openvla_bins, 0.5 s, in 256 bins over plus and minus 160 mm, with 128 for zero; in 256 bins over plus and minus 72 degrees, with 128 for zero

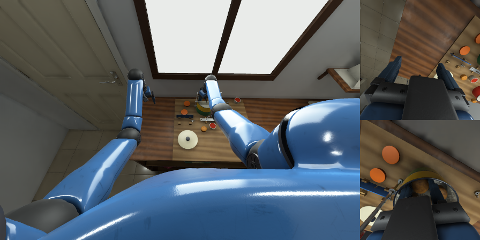R 186 -174 1003, -8 39 92, 81 -51 29, 45. L -226 -114 809, 0 49 87, 97 -22 13, 94. Base. Camera 893, 0 -49 -87

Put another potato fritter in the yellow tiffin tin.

128 119 93 128 127 127 122 128 128 128 128 128 128 255 128 128 128
